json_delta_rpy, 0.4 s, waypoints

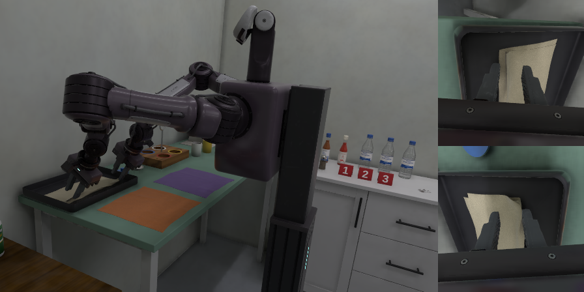R 563 37 45, 50 1 -87, -87 -1 -50, 29. L 561 249 46, 50 0 -87, 87 1 50, 28. Base. Camera -256 950 489, 39 -88 -25, -90 -43 8

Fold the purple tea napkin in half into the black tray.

{"right": {"position": {"x": -20.5, "y": 0.0, "z": 44.8}, "rotation": {"roll": -0.2, "pitch": 1.8, "yaw": 0.0}, "grip": 0.34}, "left": {"position": {"x": -20.1, "y": -0.1, "z": 44.7}, "rotation": {"roll": -0.1, "pitch": 1.9, "yaw": 0.0}, "grip": 0.30}, "base": {"forward": 0.0, "left": -0.1, "turn_left": 0.0}}
